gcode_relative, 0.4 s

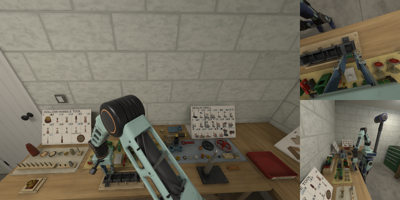R 365 384 50, 1 -1 -100, -1 100 -1, 30. Base. Camera 11 132 759, 88 -3 -48, -3 -100 0

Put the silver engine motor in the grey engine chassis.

G91 G1 X4.0 Y-3.9 Z27.9 A0.5 B0.0 C0.0 S49.3
